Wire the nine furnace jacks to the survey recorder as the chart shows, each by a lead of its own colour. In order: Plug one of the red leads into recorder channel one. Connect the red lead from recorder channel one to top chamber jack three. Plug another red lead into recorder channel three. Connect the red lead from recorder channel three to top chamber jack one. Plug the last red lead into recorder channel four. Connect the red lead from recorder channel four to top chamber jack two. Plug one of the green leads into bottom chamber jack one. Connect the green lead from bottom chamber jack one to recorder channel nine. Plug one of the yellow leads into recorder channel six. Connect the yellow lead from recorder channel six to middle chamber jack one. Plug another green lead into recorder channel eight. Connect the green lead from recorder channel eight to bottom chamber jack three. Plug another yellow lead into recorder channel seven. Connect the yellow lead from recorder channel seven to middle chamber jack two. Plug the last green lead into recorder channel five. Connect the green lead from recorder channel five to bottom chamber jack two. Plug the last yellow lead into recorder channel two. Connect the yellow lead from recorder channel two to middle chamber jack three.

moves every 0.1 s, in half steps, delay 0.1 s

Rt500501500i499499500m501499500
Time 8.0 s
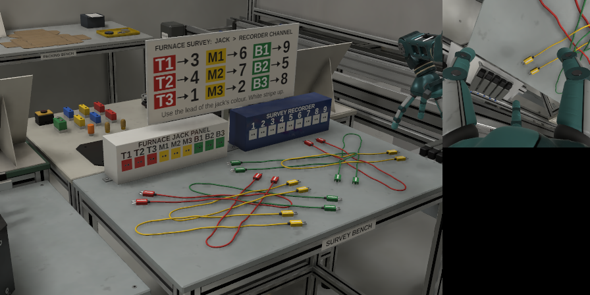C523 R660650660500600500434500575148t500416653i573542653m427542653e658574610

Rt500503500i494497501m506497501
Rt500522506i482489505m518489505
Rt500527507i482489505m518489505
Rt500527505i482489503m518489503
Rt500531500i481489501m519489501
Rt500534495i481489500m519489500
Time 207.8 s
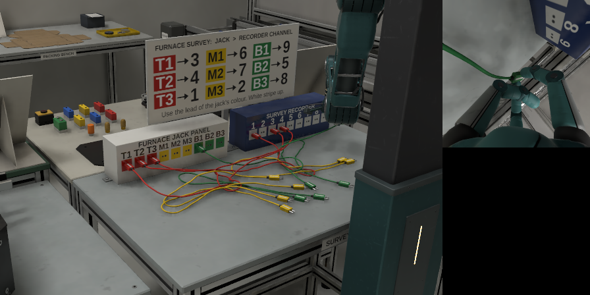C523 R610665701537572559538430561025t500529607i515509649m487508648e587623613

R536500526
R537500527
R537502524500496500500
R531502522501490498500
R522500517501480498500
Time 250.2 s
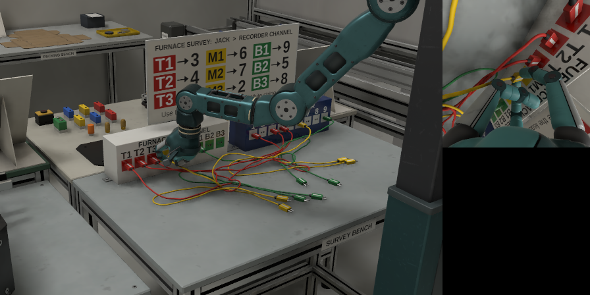C523 R471671627460572557458430558025t500529606i513507649m484509651e548611581

R491502513
R491502513
hold
hold
hold
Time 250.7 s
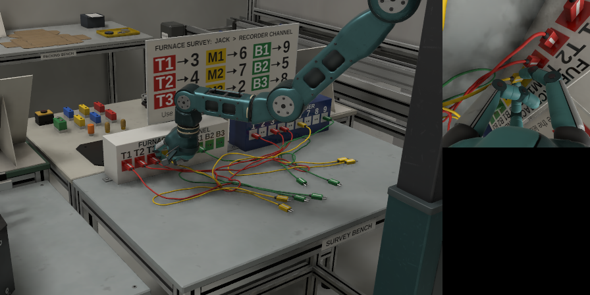C523 R470671628460572557458430558025t500529606i512507649m484509651e547610582

Ri507504498m492505499
Rm493504498
Ri507504498m493504498
Ri510506501m494504501
Ri506503504m499501503
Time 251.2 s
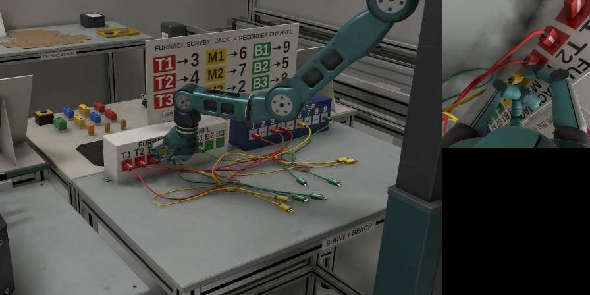C523 R469671630460572557458430558037t500529606i520511646m476514649e546609583

Ri501501504m501499503
Ri497498502m505497502
Ri496498502m502499501
Ri497498502
Ri500500503
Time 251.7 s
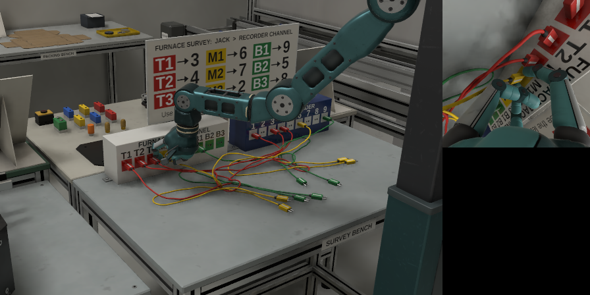C523 R469671629460572557458430558034t500529606i518510650m478513652e546609583

Ri505503504
Ri510506503
Ri511506501
R501502496i508505498
R506500487i507504498
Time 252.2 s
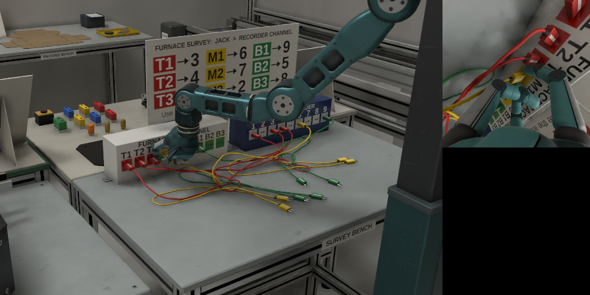C523 R470671629460572557458430558038t500529606i523513651m478513652e547610582

R515500476500500500500i506504498
R522500469500502500500i504502499
R519500472i502501502
R514500481i497498503
R508500491498500499500i495497503
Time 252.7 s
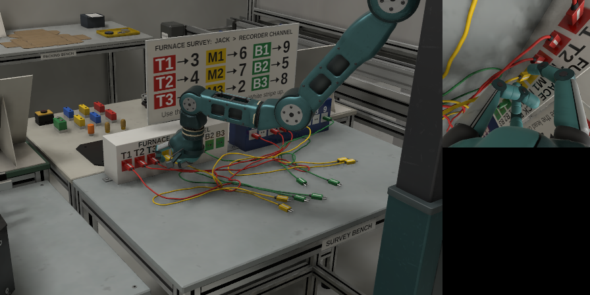C523 R474671623460572557459430559040t500529606i526515651m478513652e552614579

R501500498i496498501
hold
hold
Ri492495501m508495501
hold
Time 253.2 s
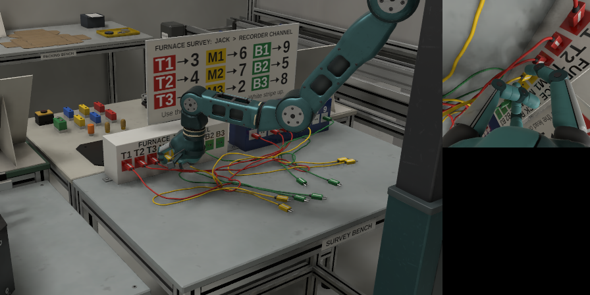C523 R475671623460572557459431559035t500529606i521512652m479512653e552614579

Ri491495500m508495499
Rm505497499
hold
hold
hold
hold
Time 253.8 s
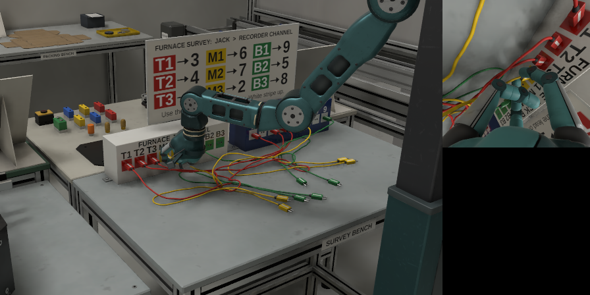C523 R475671623460572557459431559022t500529606i512507652m488507652e552614579

hold
Rt500500499
hold
Rt500500499
hold
R497500503t500500501
R496498507
R492498512
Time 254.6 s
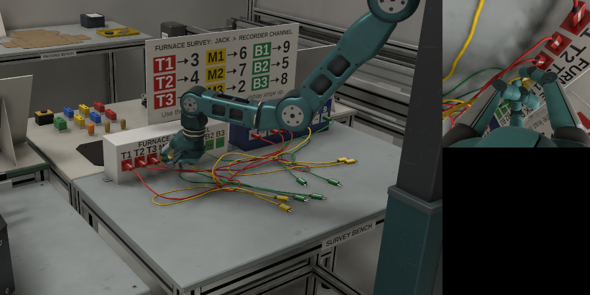C523 R474671624460572557458431559022t500529606i513507653m488507652e552614579

R487498515
R482496521t500500498i499499500m497502501
R479496524i498499500m495503503
R478496526m492504504
R480500523i497498499m491505505
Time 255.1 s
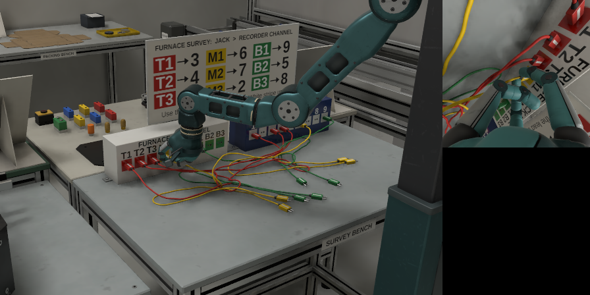C523 R473671625461573556458432560020t500529604i513507653m491505651e549612581

R480498523m489506506
hold
hold
R484498518
R488498514
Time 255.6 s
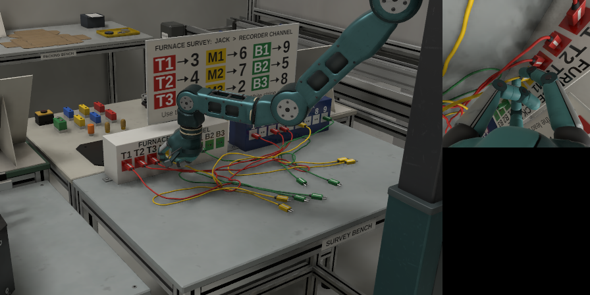C523 R473671625461573556458432560020t500529604i512507653m490506651e548611581

R495492503
R504486493i500500499m497502502
R520474483502506504500t500499499m496503502
R536466473502514504500m496502501
R556466472500530503500m499501500
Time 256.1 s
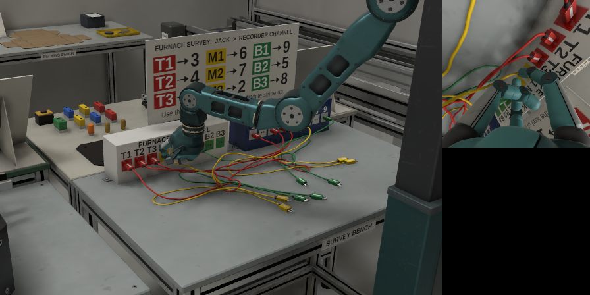C523 R476667622462572558462430561022t500529603i512507652m486508654e554616577

R569470478502546504500t500500501i500500501m501499499
R579480489502560504500m502499499
R582486497502568504500t500501501m502499499
R584488501502572504500t500501502
R585490502499572504500t500501502
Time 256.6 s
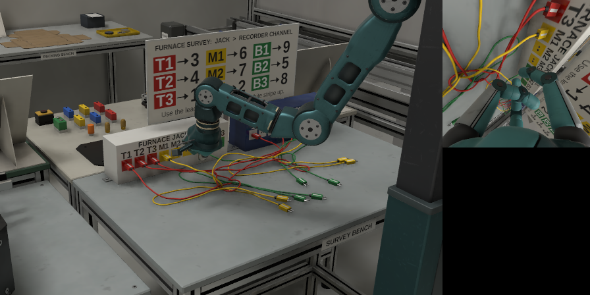C523 R497661619493570571500429570022t500529605i512507653m487507653e563621573

R585490502499572504500
R587490504500572503500
R585492505500572503500t500500499
R584496507497570503500t500499498
R586498508497570503500
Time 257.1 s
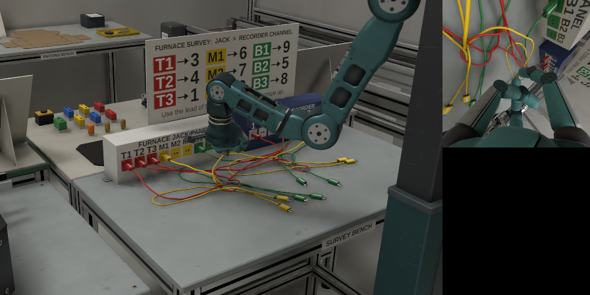C523 R520659620534572561544431557022t500529605i512507653m487507652e568623573

R587500509499572502500
R589504511497572500500t500500501
R589506511496572502500
R590506512496570502500t500501502
R593510512497570500500
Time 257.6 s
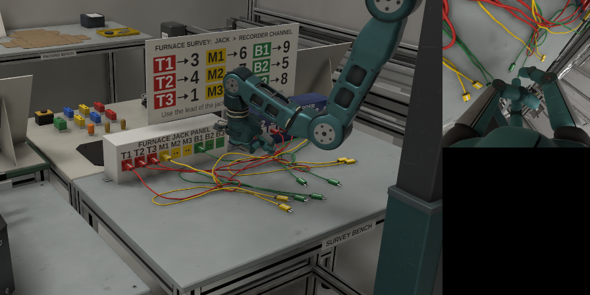C523 R544660622561574528571433522022t500529606i512507653m487507652e575625576

R593512512498570499500
R595514513498570499500t500499498
R596516512496570499500
R596518512496570499500
R596520512494568498500
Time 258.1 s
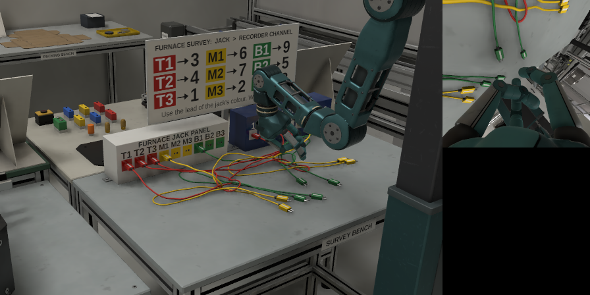C523 R566663623566574488572433482021t500529605i512507653m487507652e582626579

R593524512494564498500
R576528510494552498500t500501501
R557534507497540497500
R531530503498522499500t500501502
R513524501500508500500t500500501
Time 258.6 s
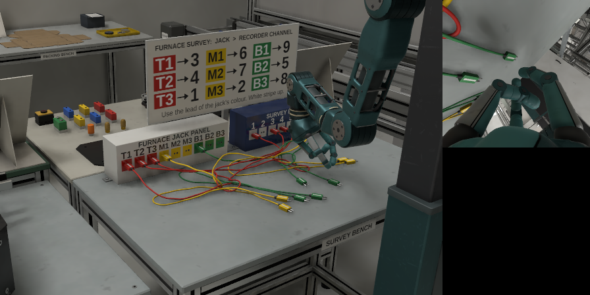C523 R585671625553572454555430454022t500530606i512507653m487507652e589626582

R503514500
Rt500499498
hold
hold
Ri508505500m491505500
Ri508505499
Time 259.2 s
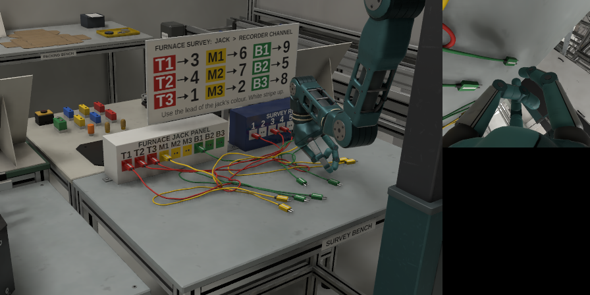C523 R586673625552572454555431453021t500529605i512507653m487507652e589626582

Rt500501501i509505500
Ri505503500m496502500
Rt500501501
Rt500500501
hold
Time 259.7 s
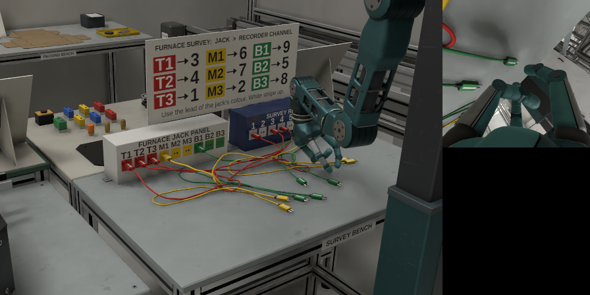C523 R586673625552572455555431453037t500530606i522513652m478513652e589626581

hold
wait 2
R502508501500502500500
R506518502500504500500
R507528504501506498500
R507536504
